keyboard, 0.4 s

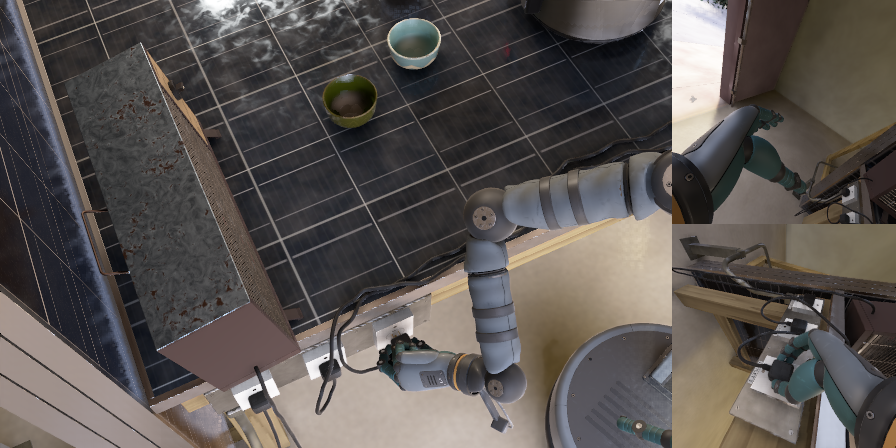R 16 1332 478, -30 57 77, -92 3 -38, 28, tips 15 25 124, 23 68 125, 6 68 125, -10 43 56, -22 42 51. L 254 960 190, -85 49 19, 25 6 97, 96, tips 15 12 123, 21 -106 124, 4 -106 125, -13 -107 122, -28 -104 102. Camera 2016, -7 88 48, 100 8 0

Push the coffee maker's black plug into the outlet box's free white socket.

R> a4 r1 w8 x15
